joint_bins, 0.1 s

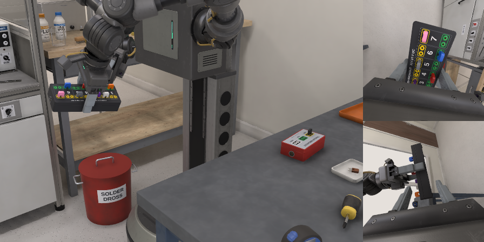R joints 116 -15 -111 114 -50 -63 -119, 486 196 159, 73 63 -27, 9 -48 -87, 62. L joints -50 139 46 100 -37 35 148, 565 241 143, 10 -48 -87, -22 -86 45, 70. Torso joints 635. Camera 1002 1187 505, -58 -71 -39, -77 63 0

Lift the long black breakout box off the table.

126 129 127 124 136 129 118 144 128 128 128 128 128 128 128 139 128
